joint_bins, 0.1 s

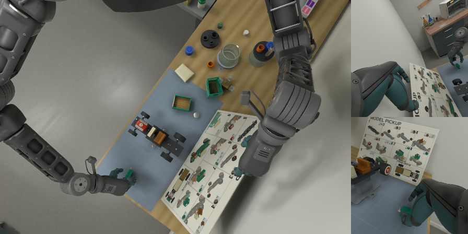R joints 55 56 -93 74 133 -35 -54, 499 -294 65, -24 25 -94, 74 68 0, 27, tips 15 18 124, 15 75 125, 7 44 74, -10 40 66. L joints 44 17 -30 111 39 -99 12, 537 67 406, 0 0 -100, -82 57 0, 35, tips 15 -12 124, 15 -81 125, 7 -44 74, -10 -40 66. Torso joints 581. Base. Camera 492 -100 1040, -16 5 -99, 28 96 1

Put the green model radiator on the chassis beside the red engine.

125 126 130 125 130 128 125 56 128 128 129 128 128 129 127 128 129 128 128 129 128 128 128 128 128 128 128 94 128 128 128 128 128 128 128 128 128 128 128 128 128 128 128 128
